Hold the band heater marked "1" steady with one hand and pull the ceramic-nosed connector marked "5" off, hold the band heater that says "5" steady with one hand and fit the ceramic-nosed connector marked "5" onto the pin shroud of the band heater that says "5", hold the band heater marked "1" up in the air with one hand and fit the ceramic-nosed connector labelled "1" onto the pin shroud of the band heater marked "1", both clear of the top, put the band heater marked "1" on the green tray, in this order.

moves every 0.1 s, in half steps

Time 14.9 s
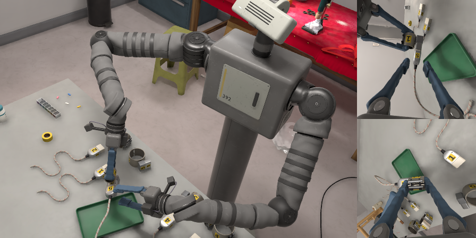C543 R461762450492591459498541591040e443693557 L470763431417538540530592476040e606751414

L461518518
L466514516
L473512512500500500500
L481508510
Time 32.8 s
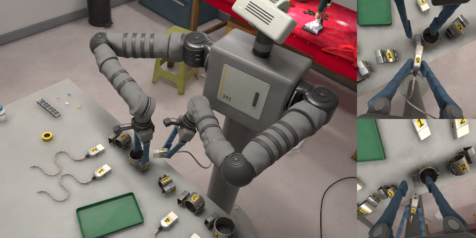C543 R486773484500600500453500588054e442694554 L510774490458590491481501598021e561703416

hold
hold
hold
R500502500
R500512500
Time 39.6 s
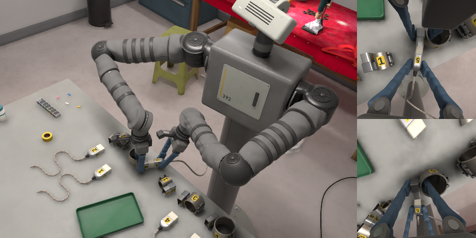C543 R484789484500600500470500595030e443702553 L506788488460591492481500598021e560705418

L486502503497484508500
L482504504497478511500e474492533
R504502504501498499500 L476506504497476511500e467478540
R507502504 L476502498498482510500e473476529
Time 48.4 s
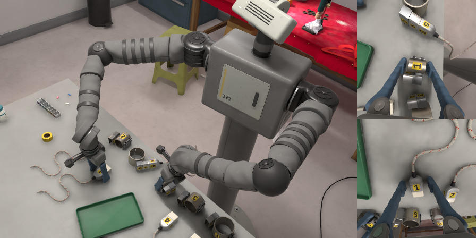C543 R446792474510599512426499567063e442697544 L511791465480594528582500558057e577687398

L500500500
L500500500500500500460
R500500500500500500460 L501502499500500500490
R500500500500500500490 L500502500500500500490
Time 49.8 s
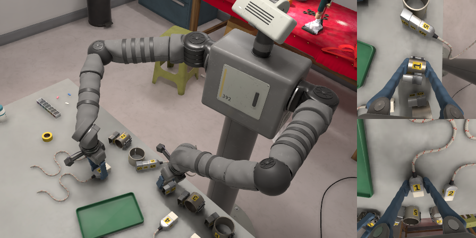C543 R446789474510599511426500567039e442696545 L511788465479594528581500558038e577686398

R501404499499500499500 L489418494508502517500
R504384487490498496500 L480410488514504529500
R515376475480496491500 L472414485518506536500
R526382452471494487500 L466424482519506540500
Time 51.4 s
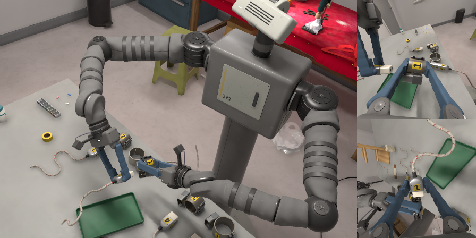C543 R475741430541576450428561534039e442693546 L491746453430540560572540557038e614708386

R542504504 L493488496503500506500
R522508509 L499496499
R511504506
hold
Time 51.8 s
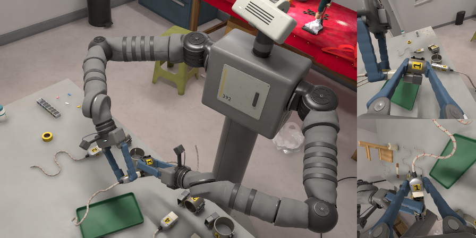C543 R479742431542575448429563532039e442695548 L491745453430538560571541557038e615710386

R501500501
hold
hold
hold
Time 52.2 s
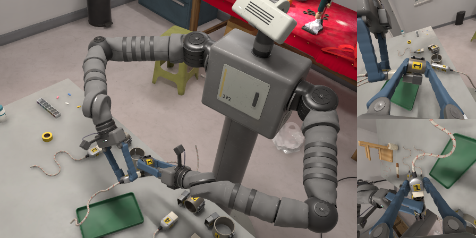C543 R479742431542575448429563532039e442695548 L491745453430538560571541557038e615710386

hold
hold
hold
hold
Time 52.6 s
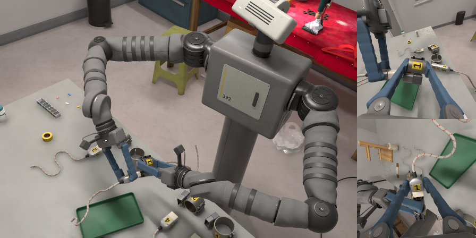C543 R479742431542575448429563533039e442695548 L491745453430538560571541557038e615710386

R504502501499500501500
R508504503499498504500
R510506504
R508506506
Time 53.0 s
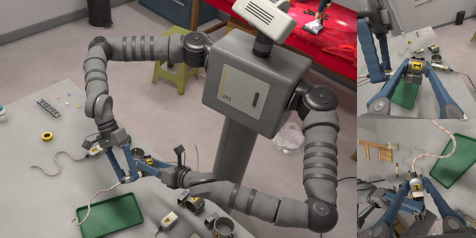C543 R480742432541575448428562532039e442695548 L491745453430538560571541557038e615710386

R510506507
R511506509
R510504507
R507504504
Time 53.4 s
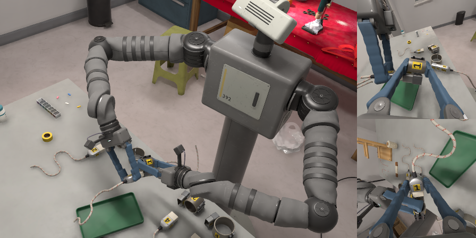C543 R482743433541575448428561532039e442695549 L491745453430538560571541557038e615710386

R507502502
R507502499
R507500499
R507502499
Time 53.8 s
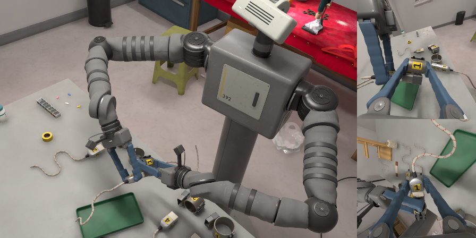C543 R483744433541575448428561532039e442695549 L491745453430538560571540557038e615710386

R506502506494508500500
R505504511492516500500
R505504517489522500500 L497496500
R507506521489522500500 L496496499499500501500
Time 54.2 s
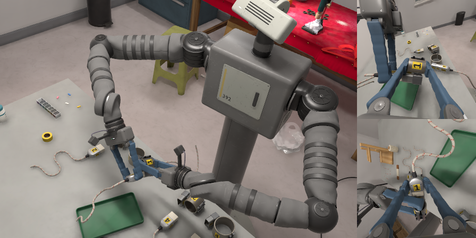C543 R483744434536572441431563535039e442696554 L491745453430538560571540557038e615710386

R512510521 L493492496496500504500
R519512520499506499500 L492490491494500506500
R521514516503502497500 L489488486493500507500
R520516515506500497500 L489488483493498507500
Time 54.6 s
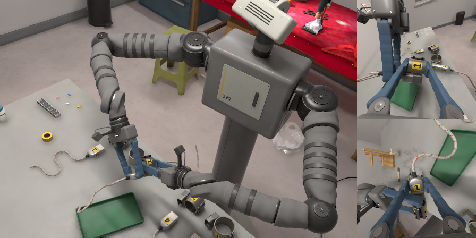C543 R484745436533570437433564537039e443697559 L491745453430538560571541557038e615710386

R524520516507498496500 L485484478490498510500
R528524520509496495500 L482480473488498511500
R531524520 L479478470
R531524520510494496500 L479478470488498511500
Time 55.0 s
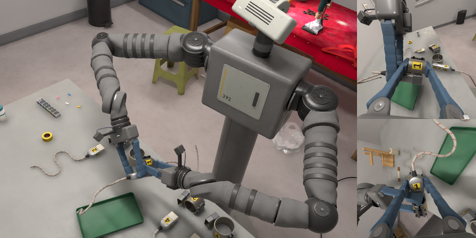C543 R485745437534571438433565537040e443697559 L490745452429538559570543557038e615710386

L482478476
R522522517 L482476476488500511500
R522522517 L483476477
R521522516 L483478480490500510500
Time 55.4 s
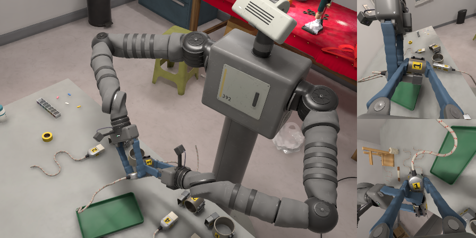C543 R485745437534571438433565537039e443697559 L490745452429538559570543557038e615710386

R517516512504496499500 L490486487494500506500
R510510507501498501500 L496494496500500500500
R503504503499500501500 L503500503503502494500
R496498499496500504500 L505504509504502493500
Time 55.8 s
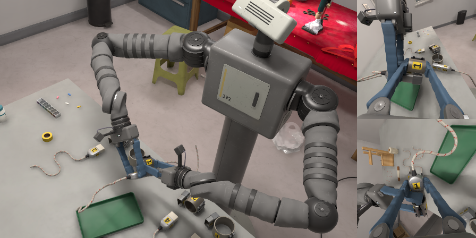C543 R486746438534571438434565538039e443697559 L490745453429538559570542557038e615710386

R494496497 L505504509504502493500
R493494496 L505504509
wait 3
R497496497497500503500 L503502503503500497500
R499500499500500500510 L501500501500500500500
R500500500 L500500500
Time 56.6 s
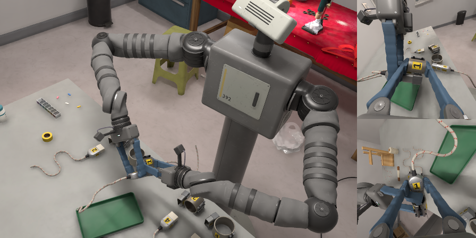C543 R486745438534571438433565537039e443697559 L491745453429538559571542557038e615710386

hold
hold
R500498500
R494490506
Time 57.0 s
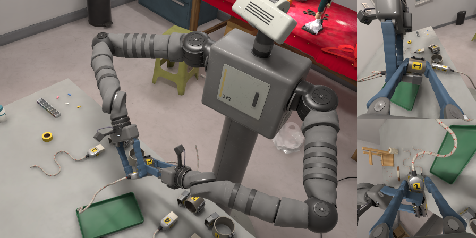C543 R485745438534571438434565537049e443697559 L491745453429538559571541558038e615710386

R486478511 L497496500
R470456521 L487488501499498496500
R454436533 L473482498497494489500
R441422557 L451482484496488479500e438414496
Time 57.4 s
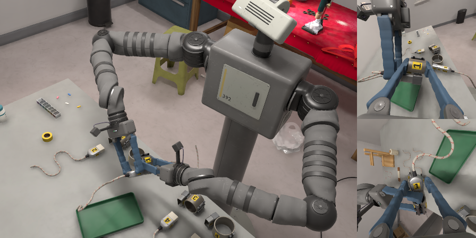C543 R482740440533571438433564538049e444694563 L489743453429540558571541557038e612706385

R435422579 L433480473493484470500e415392504
R436434595 L424488456488482464500e405382514
R440444602 L427496445485480459500e406392524
R451456600 L433504437485478459500e409404532
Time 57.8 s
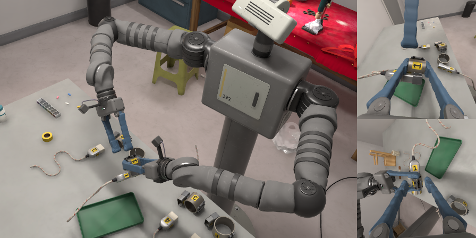C543 R471729454533571438433564538049e448688578 L477742448434556550572529562038e598690387

R459464587 L439508437484478457500
R469474566 L442512437485478456500
R478482546 L443512438485478456500
R487490527 L445522440485478456500
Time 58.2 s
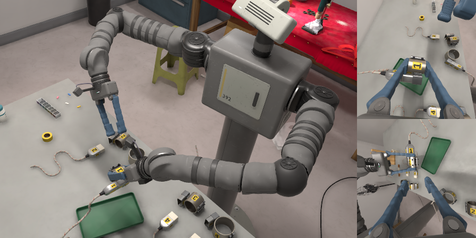C543 R465724467534571438433564537049e453685590 L467744437445574538570516569038e583678394

L447534442484478457500
L457558455485480459500
L469580468485480459500
L488604487487482466500
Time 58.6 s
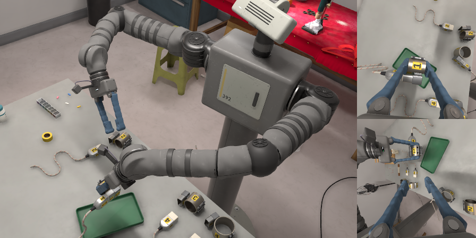C543 R465723468534571438433564537049e454684591 L460752429462588527565505576038e566677407

L503618503489486474500
L512616513493492484500
L514604517
L511580514
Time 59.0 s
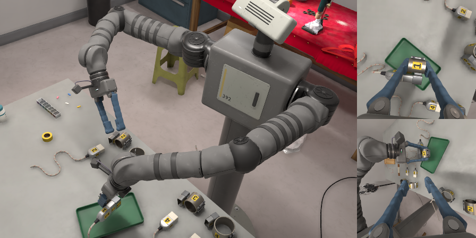C543 R464723468534571438433564537049e454685591 L461771430471593521560501580038e559685415

L508558511
L507536507
hold
hold
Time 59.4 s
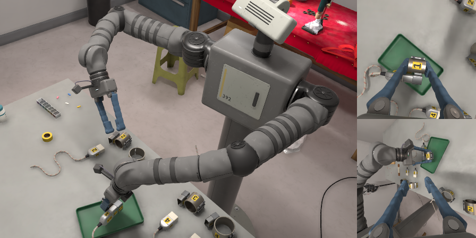C543 R465723468534571438433564537049e454685591 L462778432471593520560501580038e559689415

hold
hold
hold
hold
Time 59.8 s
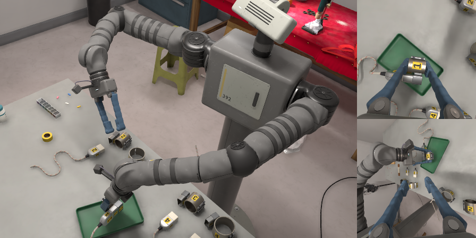C543 R465723468534571438433565537049e454685591 L462779432471593521560501580038e559689415

L499508501
L497520503501502499500
L494534506
L494544506501502499500
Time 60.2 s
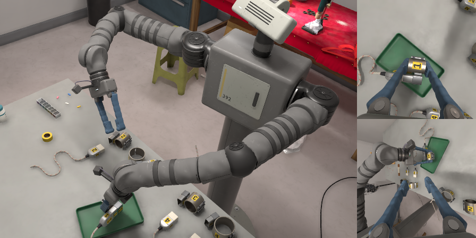C543 R464723468534571438433564537049e454685591 L461781432471593522560500580038e559692416

L496544504
L499538501
L500530500
L501524501
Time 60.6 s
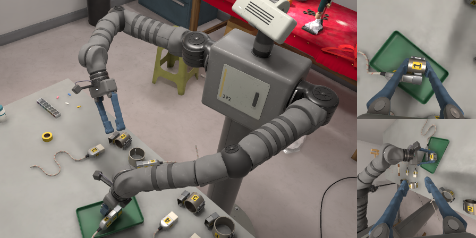C543 R465723468534571438433564537049e454685591 L461788433472593522561500579038e557697418

L500516500
hold
hold
hold
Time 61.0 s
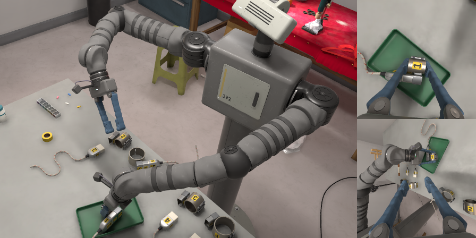C543 R465723468534571438433564537049e454685591 L461790433472593522561500580038e557698419

hold
hold
L501502501500502500519
hold
hold
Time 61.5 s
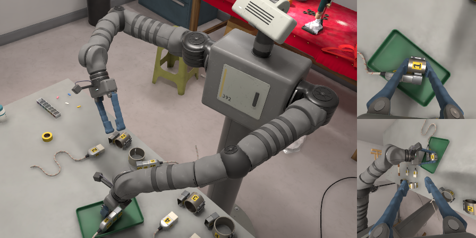C543 R465723468534571438433565537049e454685591 L461790433472593521561500579038e557698419

hold
hold
hold
L500494500
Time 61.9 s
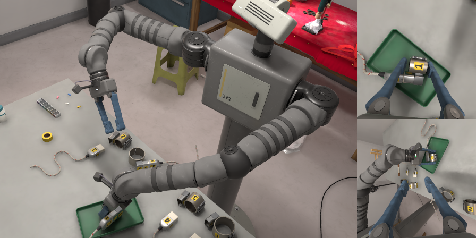C543 R464723468534571438433565537049e454685591 L461790433472593522561500579057e557698419

L501484499
L504468496
L507450493
L519430493
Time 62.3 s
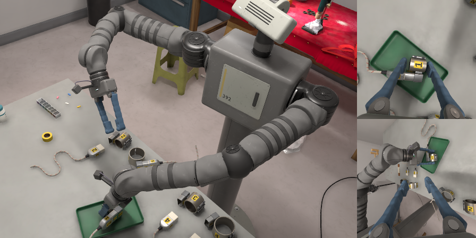C543 R464723468534571438433565537049e454685591 L461786432472593522561500579057e558695417

L537414498
L554410504
L569416511
L573430516e556416452
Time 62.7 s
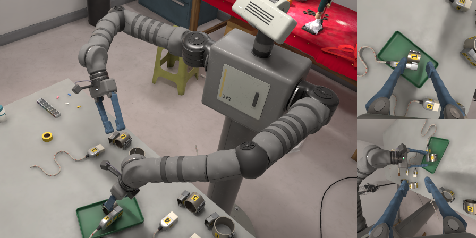C543 R464723468534571438433565537049e454684591 L469772432471593521561501579057e565682408

L570444515
L556458512
L542472509
L525482506
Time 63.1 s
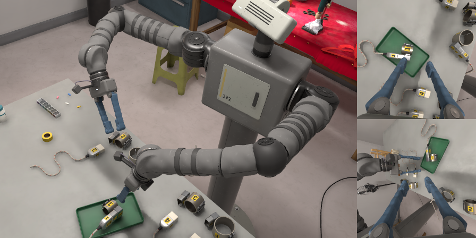C543 R465723468534571438433565537049e454684591 L479764434471593521561501579057e573671403

L514492503
hold
hold
hold
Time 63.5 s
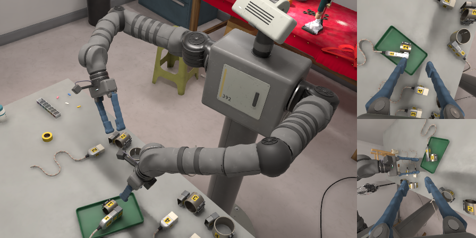C543 R464723468534571438433565537049e454685591 L480763435472593522561500579057e574670402

hold
hold
hold
hold
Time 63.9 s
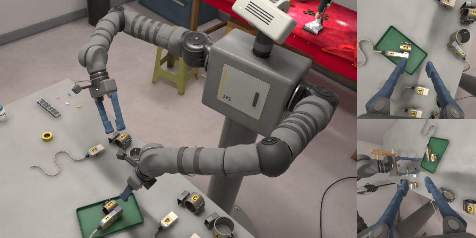C543 R465723468534571438433565537049e454685591 L480763435472593522561500579057e574670402

hold
hold
